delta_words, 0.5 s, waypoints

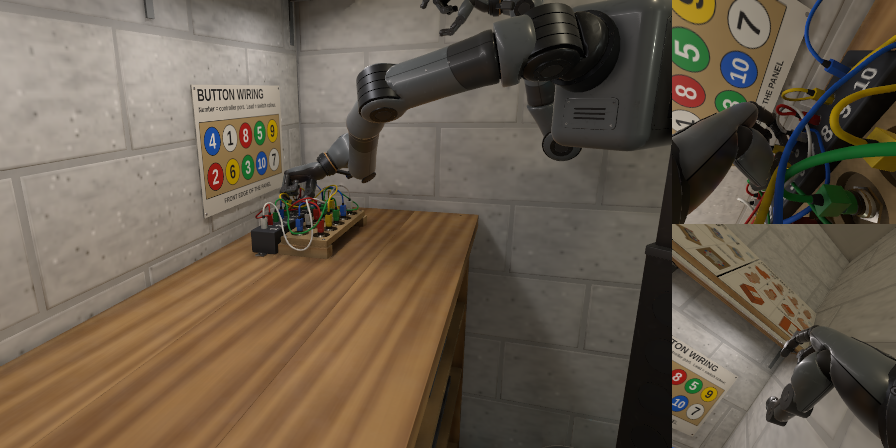R 253 -176 1301, -75 57 33, -53 -82 22, 43, tips 17 6 119, 27 87 120, 6 44 75, -13 40 67. L -130 291 1242, -39 84 -37, 88 23 -42, 0, tips 12 -36 108, 25 -56 111, 6 -45 64, -14 -43 57. Base. Camera 1226, -1 27 96, 100 2 0

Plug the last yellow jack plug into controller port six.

R left 1 away 1 open 1t500500500i500500499m500500500r500500500 L right 2 down 2 near 1 tipaway 0t508485492i499517489m500500499r500500500 B500500500
